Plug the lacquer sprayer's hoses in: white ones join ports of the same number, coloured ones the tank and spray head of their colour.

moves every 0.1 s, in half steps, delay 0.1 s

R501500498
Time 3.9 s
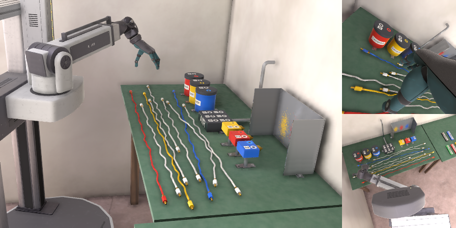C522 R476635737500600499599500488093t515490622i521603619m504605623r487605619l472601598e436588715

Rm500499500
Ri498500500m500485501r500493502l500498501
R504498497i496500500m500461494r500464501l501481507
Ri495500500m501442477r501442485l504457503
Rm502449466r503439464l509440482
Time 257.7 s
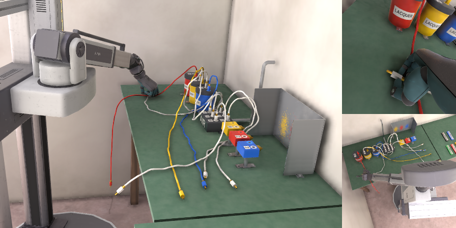C522 R479682751491596528598514484000t517534604i519560604m507537587r492531578l482532570e448623715

Rt501507496i502491496r500499496l501499496
Rm500498496r500499496l502499496
R501498498t500507497i501492496m500498496r500499496l502499496
R501490498t500508496m500498496r500499496l502500496
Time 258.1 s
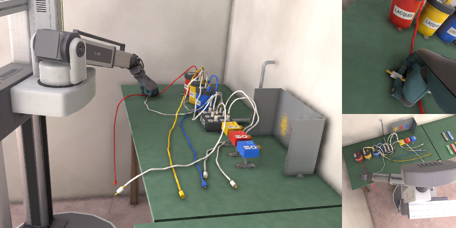C522 R479682751491596528598514484000t518535604i520558603m506535583r492530574l483531565e448623715

R501482498i501492496m500498496r500499496l501499496
R501476498t500508496i501493497m500499496r500499496l501499496
R501472498t500507496m500499496r500499496l500499496
R501468498t500505497i501496498m500499496r500499496
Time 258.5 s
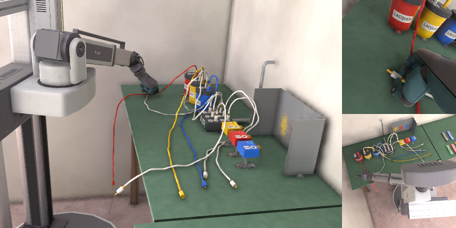C522 R479677751491596528598514484000t518536605i519557603m507533578r492529570l484530560e448619714

R501468498t500504497i501496498m500499496r500499496l500501499
R501480498m500499496r500500497
Rm500500497l500501501
Rr499501499
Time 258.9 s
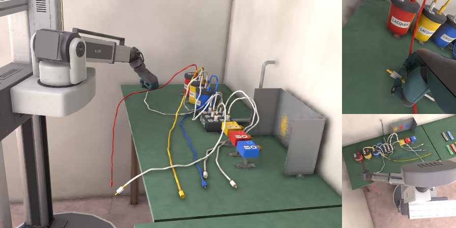C522 R478673751491596528598514484000t518536605i519557604m507532574r492528567l483531558e448615714

hold
R501498498
hold
hold
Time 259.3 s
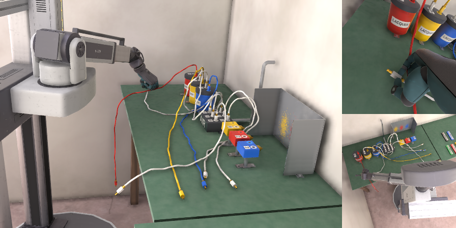C522 R478673751491596528598514484000t518536605i519557604m507533573r492529567l483531559e448615714

hold
hold
hold
hold
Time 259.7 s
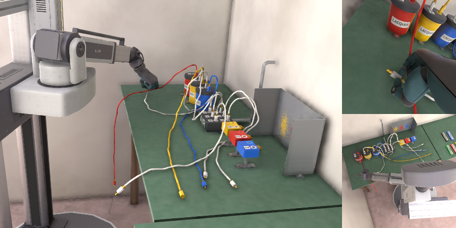C522 R478673751491596528598514484000t518536605i519557604m507533573r492529567l483531559e448615714

hold
hold
hold
hold
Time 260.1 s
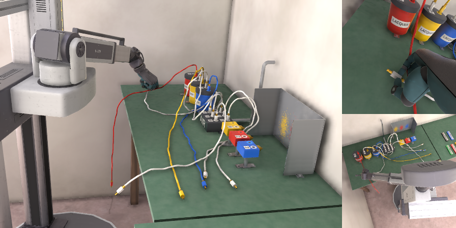C522 R478673751491596528598514484000t518536605i519557604m507533573r492529567l483531559e448615714

hold
hold
hold
hold
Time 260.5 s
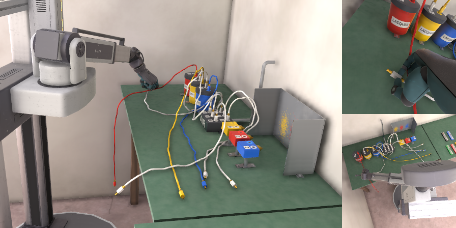C522 R478673751491596528598514484000t518536605i519557604m507533573r492529567l483531559e448615714

hold
hold
hold
hold
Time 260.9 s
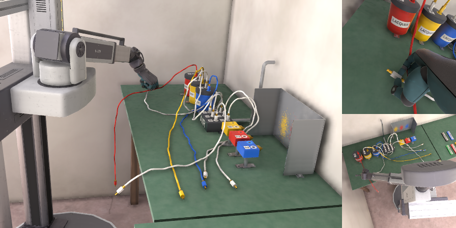C522 R478673751491596528598514484000t518536605i519557604m507533573r492529567l483531559e448615714

hold
hold
hold
hold
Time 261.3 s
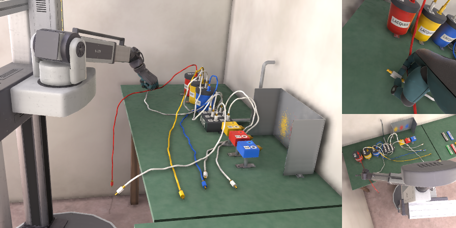C522 R478673751491596528598514484000t518536605i519557604m507533573r492529567l483531559e448615714

R503462499499486488500t500505496i501495497m500500501l501500502
R506426501497474479500t500508495i501493496m500500499r500500497l501500501
R521414504495466470500i501492496l501500499
R536420509488462465500t501510494i502491495m500500498
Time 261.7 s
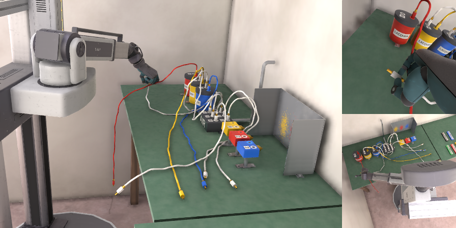C522 R480661751499597525600501500000t518536605i519557604m507533572r492529566l483531559e446607711

R543426513485460463500t501512493i502489494m500500498r500500497
R543436513483462462500t501514491i502488492r500500497
R543442513480464461500t501515490i500487491
R545448514477466461500t502517488i501486489
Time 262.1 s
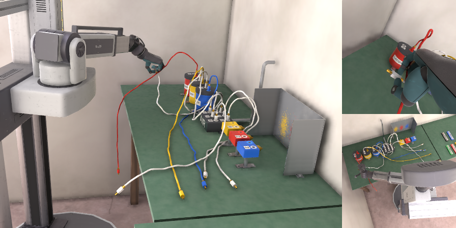C522 R492645754524596512590473534000t518536606i520556604m507532570r492529565l483531557e447601711

R545454514474468462500t502518488i503485489l501500500
R549458514473468460500
R551464514471470461500
R551468514470472462500
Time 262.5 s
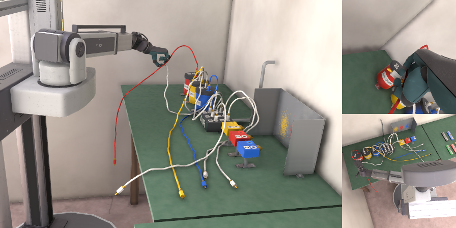C522 R503636758550587501569460561000t519536606i519556603m507532570r492529564l483531557e452599713

R552474517470476462500
R555478519466476461500
R558484518463476461500
R561488517463478463500
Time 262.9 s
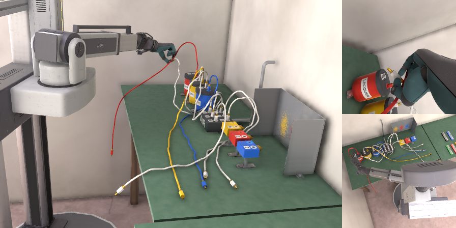C522 R514632761570571492548462579000t519536606i519556603m507532570r492529564l483531557e458601717

R564490519463480463500
R565492522462482465500
R569494523462482465500
R573498523460482464500
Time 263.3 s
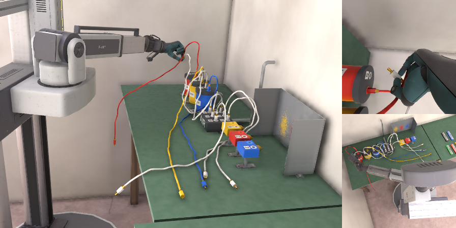C522 R529629766588546486527477594000t519536606i519556603m507532570r492529564l483531557e469605723

R563522518460484469500
R549544509462486474500
R537550503474492485500
R529546497
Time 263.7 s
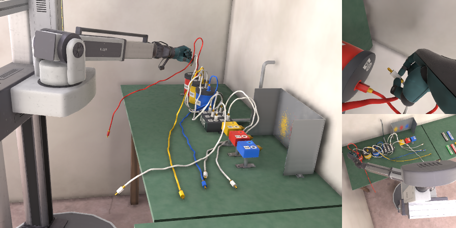C522 R540636769596525486515499599000t519536606i519556603m507532570r492529564l483531557e477614727

R516526495498498499500
hold
hold
Rt500514491i502489493m500500499
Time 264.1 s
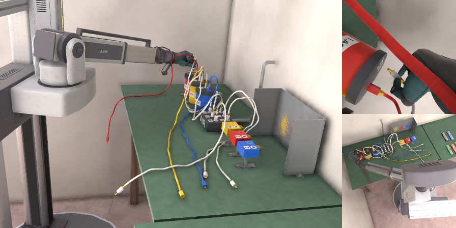C522 R542640769596524486514500599000t519536606i519556603m507532570r492529564l483531557e479618726

Rt500509494i502493496
hold
Rt500511493i501491494
Rt500512492i500489493
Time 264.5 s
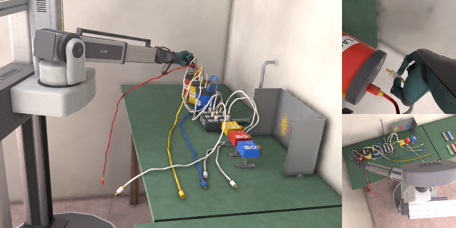C522 R542640769596524486514500599000t519536605i524556604m507532569r492529564l483531557e479618726

Rt500514491i499488491
Rt501516490i498487490
Rt501513492i500489492
Rt501509494i500492495
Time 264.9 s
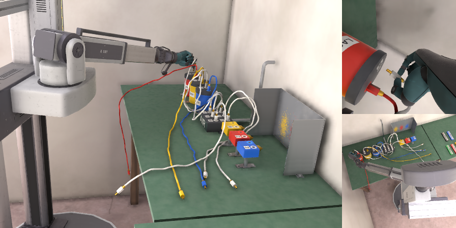C522 R542640769596524486514500599000t518536606i520556604m507532569r492529564l483531557e479618726

hold
hold
hold
hold
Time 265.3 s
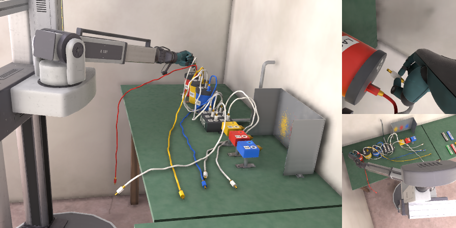C522 R542640769596524486514500599000t519536605i519556604m507532569r492529564l483531557e479617726

hold
hold
hold
R507510495
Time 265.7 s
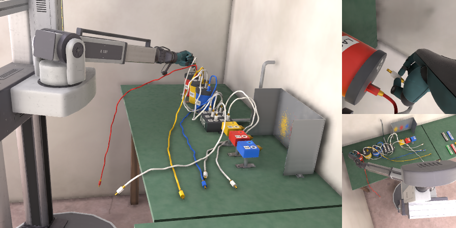C522 R542640769596524486514500599000t519536605i519556604m507532569r492529564l483531557e479618726

R511520492
R510518494
R504510497
R501506498
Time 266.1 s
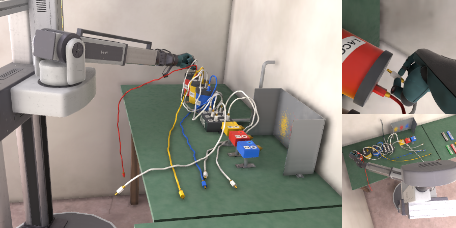C522 R543643768596524486514500599000t519536605i519556604m507532569r492529564l483531557e480621726

R498506499
R497508501
R495508502
Rt502511494i502490494
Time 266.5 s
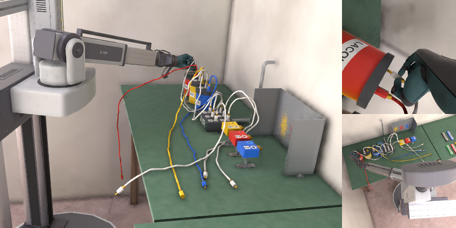C522 R542644769596524486514500599000t518536605i519556604m507532569r492529564l483531557e480622726

R500504500t502512492i502489492l500500501
Rt503514492i503487491
Rt503515491i502485489
Rt504517489i502484487
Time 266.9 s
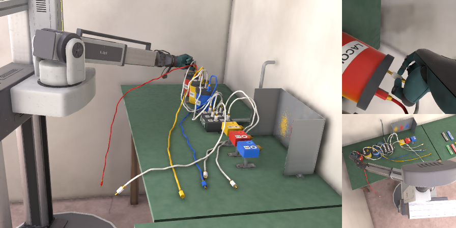C522 R542645769596524486514500599000t517536605i519556604m507532569r492529564l483531557e479622727

Rt504518488
Ri504485488
hold
hold
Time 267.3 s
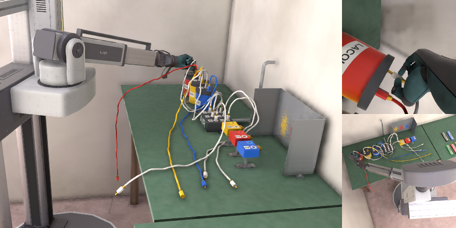C522 R542645769596524486514500599000t517536605i519556604m507532569r492529564l483531557e479622727

hold
hold
hold
hold
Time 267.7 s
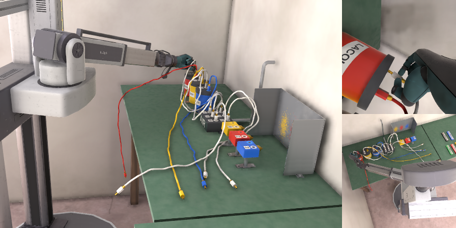C522 R542645769596524486514500599000t518536605i519556604m507532569r492529564l483531557e479622727

hold
hold
hold
hold
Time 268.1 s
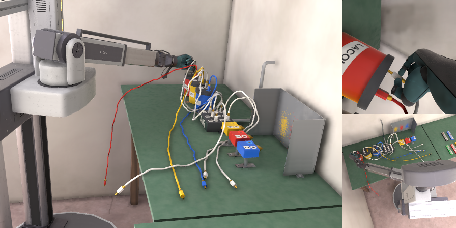C522 R542645769596524486514500599000t518536605i519556604m507532569r492529564l483531557e479622727

hold
hold
hold
hold
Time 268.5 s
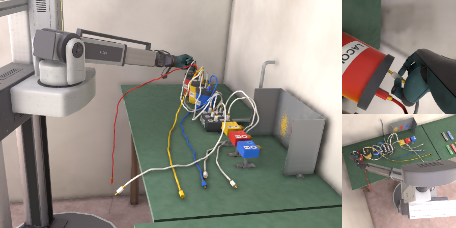C522 R542645769596524486514500599000t518536605i519556604m507532569r492529564l483531557e479622727

hold
hold
hold
hold
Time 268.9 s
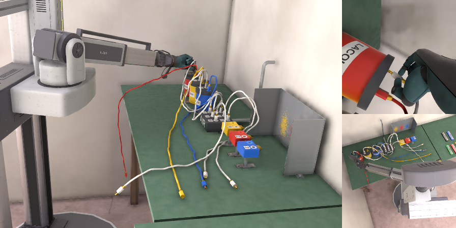C522 R542645769596524486514500599000t518536605i519556604m507532569r492529564l483531557e479622727

hold
Rt504518489
hold
hold
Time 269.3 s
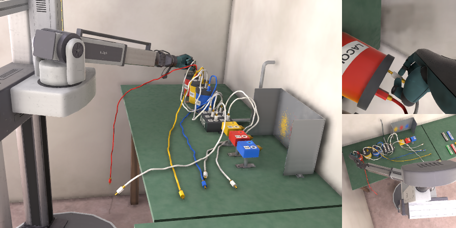C522 R542644769596524486514500599000t518536605i519556604m507532569r492529564l483531557e479622727

hold
hold
hold
hold
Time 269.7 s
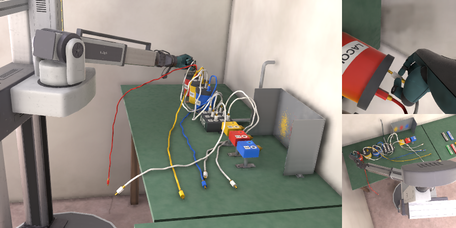C522 R542644769596524486514500599000t518536605i519556604m507532569r492529564l483531557e479622727

hold
hold
hold
hold
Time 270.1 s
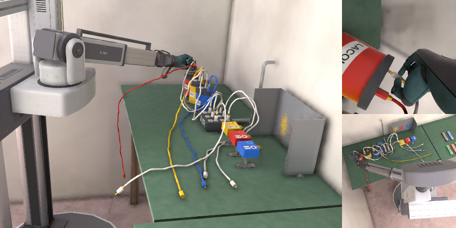C522 R542644769596524486514500599000t518536605i519556604m507532569r492529564l483531557e479622727

hold
hold
hold
hold
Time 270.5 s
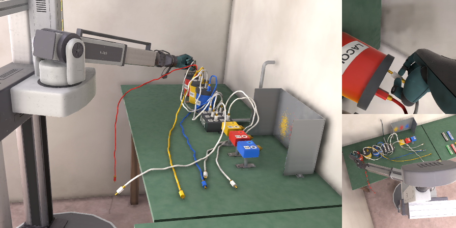C522 R542644769596524486514500599000t518536605i519556604m507532569r492529564l483531557e479622727

hold
hold
hold
hold
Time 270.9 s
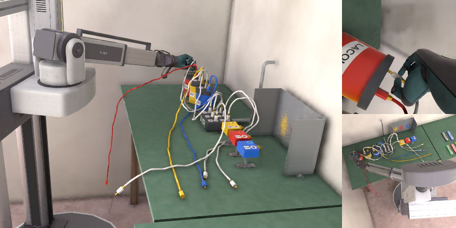C522 R542644769596524486514500599000t518536605i519556604m507532569r492529564l483531557e479622727

hold
hold
hold
hold
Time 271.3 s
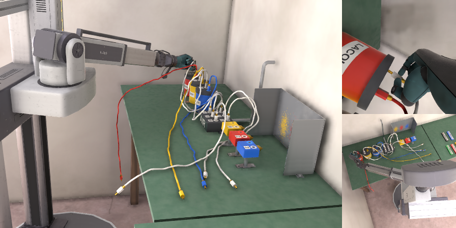C522 R542644769596524486514500599000t518536605i519556604m507532569r492529564l483531557e479622727

hold
hold
hold
hold
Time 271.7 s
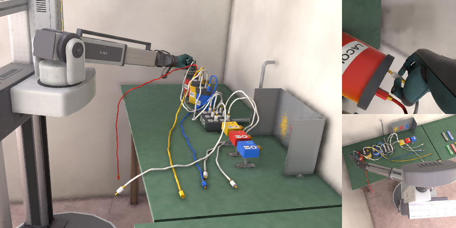C522 R542644769596524486514500599000t518536605i519556604m507532569r492529564l483531557e479622727

hold
Rt505517489
hold
hold
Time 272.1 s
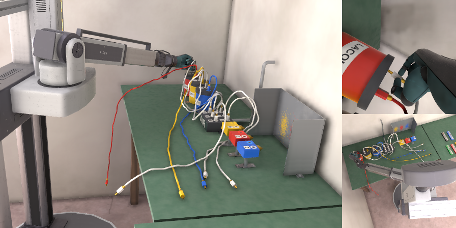C522 R542644769596524486514500599000t520536605i519556603m507532569r492529564l483531557e479622727

hold
hold
hold
hold
